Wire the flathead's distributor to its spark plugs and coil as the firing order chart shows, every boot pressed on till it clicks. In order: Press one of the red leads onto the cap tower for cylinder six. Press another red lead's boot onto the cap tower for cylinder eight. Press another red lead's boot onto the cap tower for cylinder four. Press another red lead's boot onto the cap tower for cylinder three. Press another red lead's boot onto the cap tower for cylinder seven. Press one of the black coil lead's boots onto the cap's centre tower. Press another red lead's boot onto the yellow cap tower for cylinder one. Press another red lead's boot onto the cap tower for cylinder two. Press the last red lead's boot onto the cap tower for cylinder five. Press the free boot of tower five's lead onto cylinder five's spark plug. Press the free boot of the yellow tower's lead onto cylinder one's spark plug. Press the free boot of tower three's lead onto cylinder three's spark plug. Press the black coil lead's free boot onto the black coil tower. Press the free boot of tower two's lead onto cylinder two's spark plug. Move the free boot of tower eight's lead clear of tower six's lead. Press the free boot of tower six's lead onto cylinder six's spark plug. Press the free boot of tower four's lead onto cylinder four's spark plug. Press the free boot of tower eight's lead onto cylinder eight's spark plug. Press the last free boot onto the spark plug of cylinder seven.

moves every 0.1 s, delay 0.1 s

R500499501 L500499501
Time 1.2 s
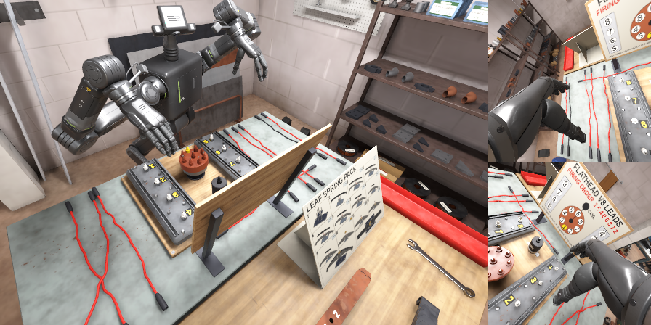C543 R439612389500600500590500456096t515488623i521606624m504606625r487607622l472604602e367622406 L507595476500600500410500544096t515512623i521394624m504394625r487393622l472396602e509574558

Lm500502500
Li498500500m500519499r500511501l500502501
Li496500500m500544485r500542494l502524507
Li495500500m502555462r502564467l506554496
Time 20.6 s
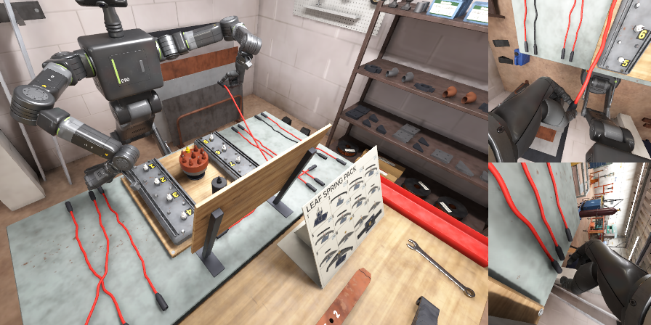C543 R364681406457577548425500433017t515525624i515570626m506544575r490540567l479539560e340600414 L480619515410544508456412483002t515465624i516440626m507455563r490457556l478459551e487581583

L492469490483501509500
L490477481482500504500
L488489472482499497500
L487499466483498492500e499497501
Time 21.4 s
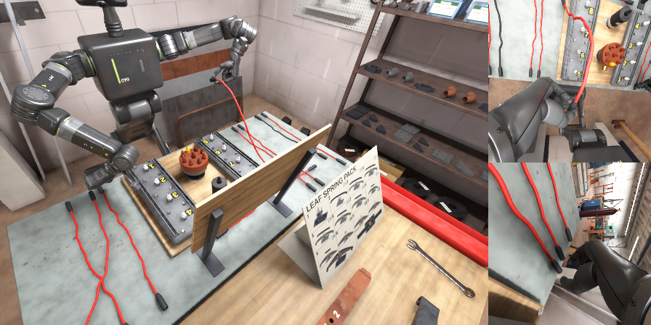C543 R364681406457577548425500433017t515525624i515570626m506544575r490540567l479539560e340600414 L473612493414548486450417524002t515465624i516440626m507455563r490457556l478459551e486580583

L487515463486496485500
L487515463486496485500
L487515463485495485500
L487514463485495485500e500493486
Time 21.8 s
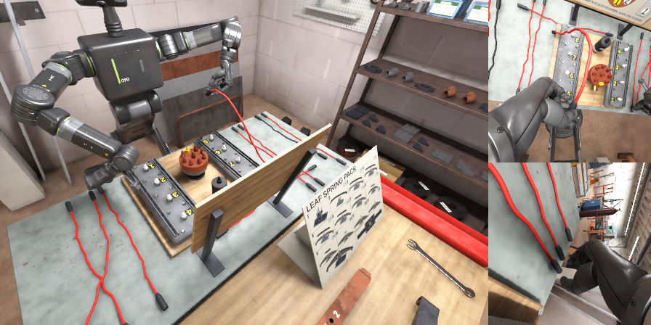C543 R364681406457577548425500433017t515525624i515570626m506544575r490540567l479539560e340600414 L468618477426561471432436536002t515465624i516440626m507455563r490457556l478459551e487580579

L487515464485496485500
L486515463485496485500
L486515463486496486500
L486515463486496485500
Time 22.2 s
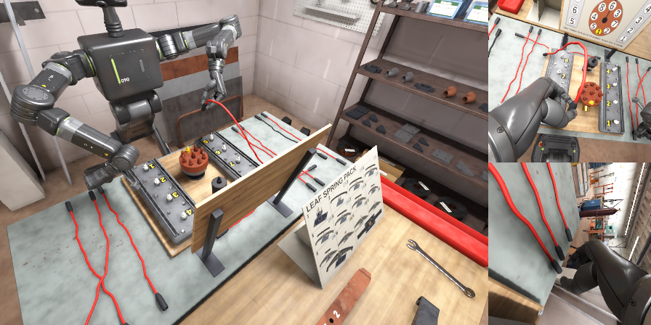C543 R364681406457577548425500433017t515525624i515570626m506544575r490540567l479539560e340600414 L464625461442567455419459543002t515465624i516440626m507455563r490457556l478459551e487577570

L487516464485496485500
L487517464485496485500
L491518464485496485500
L495519466485496486500
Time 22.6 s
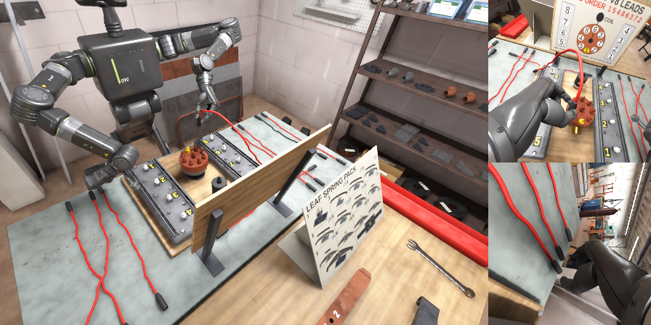C543 R364681406457577548425500433017t515525624i515570626m506544575r490540567l479539560e340600414 L460632445458568439411485544002t515465624i516440626m507455563r490457556l478459551e488582554

L497519474488497490500
L498517481491498493500
L499510490
L500504496498499498500
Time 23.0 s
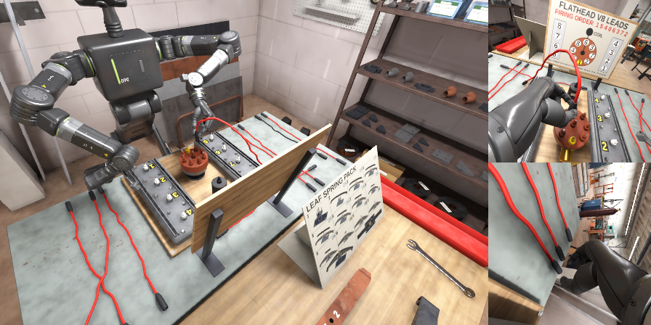C543 R364681406457577548425500433017t515525624i515570626m506544575r490540567l479539560e340600414 L460640434469563429409503542002t515465624i516440626m507455563r490457556l478459551e488592546

hold
hold
hold
hold
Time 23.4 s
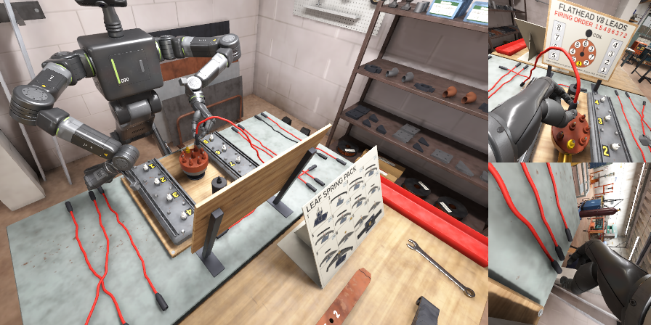C543 R364681406457577548425500433017t515525624i515570626m506544575r490540567l479539560e340600414 L460640434470562428409504541002t515465624i516440626m507455563r490457556l478459551e488592545

hold
hold
hold
hold
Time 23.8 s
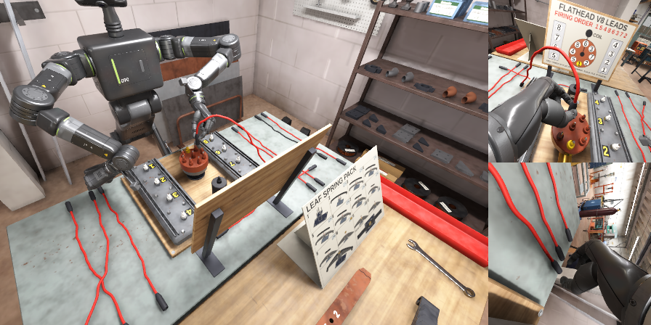C543 R364681406457577548425500433017t515525624i515570626m506544575r490540567l479539560e340600414 L460640433470562428409504541002t515465624i516440626m507455563r490457556l478459551e488592545

Lt505467484
hold
hold
hold
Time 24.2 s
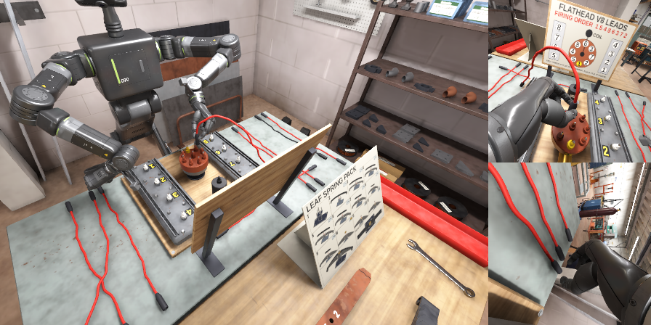C543 R364681406457577548425500433017t515525624i515570626m506544575r490540567l479539560e340600414 L460640434470562428409504541002t516465624i516440626m507455563r490457556l478459551e488592545

hold
hold
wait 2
L501502492
L503506483
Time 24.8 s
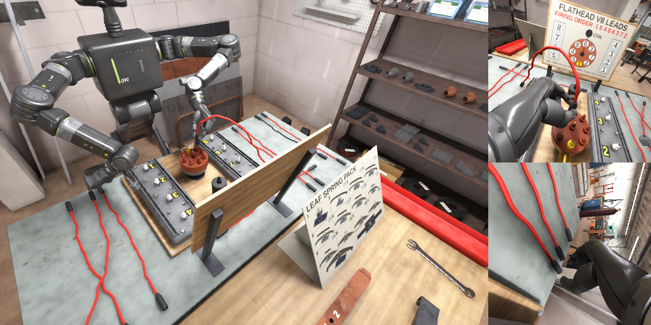C543 R364681406457577548425500433017t515525624i515570626m506544575r490540567l479539560e340600414 L460640432470562428409504541002t516465624i516440626m507455563r490457556l478459551e487592544

L503509477501500499500
L503509477
L502508484
L501508492
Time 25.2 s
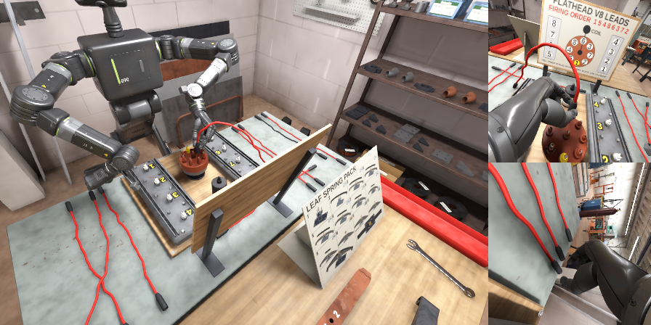C543 R364681406457577548425500433017t515525624i515570626m506544575r490540567l479539560e340600414 L461645423471563429409505541002t516465624i516440626m507455563r490457556l478459551e485595536

L501508499
L500508501
L499508501
L498509501
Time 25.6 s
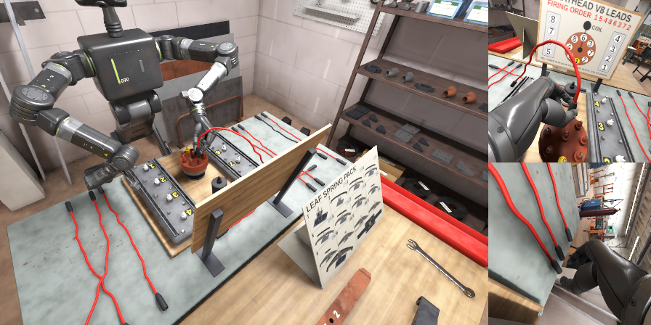C543 R364681406457577548425500433017t515525624i515570626m506544575r490540567l479539560e340600414 L461648423471563428409505541002t516465624i516440626m507455563r490457556l478459551e485598535

L498509501e500512499
L499510502e500515500
L499509502e500511500
Le500505500
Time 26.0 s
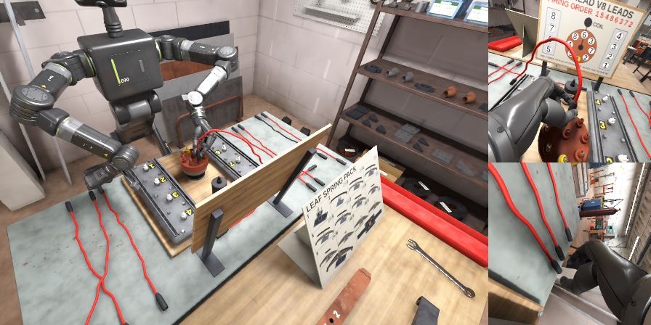C543 R364681406457577548425500433017t515525624i515570626m506544575r490540567l479539560e340600414 L461651422471563428409505541002t517465624i516440626m507455563r490457556l478459551e485603536

hold
Lt503468484i507538478
hold
hold
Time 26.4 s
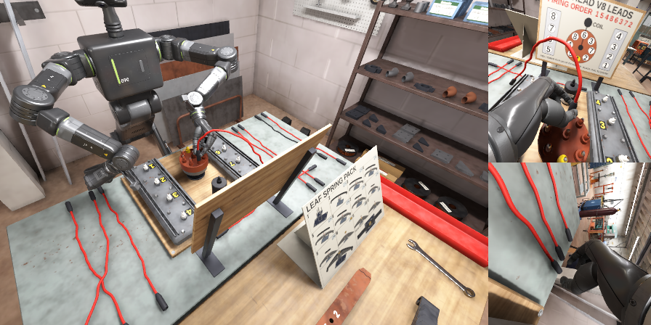C543 R364681406457577548425500433017t515525624i515570626m506544575r490540567l479539560e340600414 L461651422471563428409505541002t517465624i516440626m507455563r490457556l478459551e485603536

L498506502
L498509502
L498512502
L498515502
